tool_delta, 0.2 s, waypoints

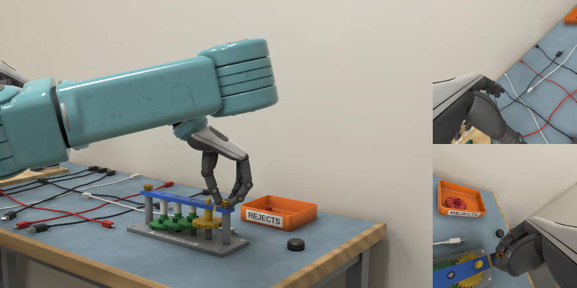R 15 278 1013, 0 100 1, 100 0 0, 8, tips 15 35 124, 24 57 125, 7 58 125. L -449 170 1287, 0 100 0, -62 0 -78, 96, tips 15 12 123, 21 -106 124, 4 -106 125. Base. Camera 375, 0 17 98, 100 1 0

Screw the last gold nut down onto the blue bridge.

R500500500499499558492t502518494i498491497m499490495 L500500500500500500500 B500500500
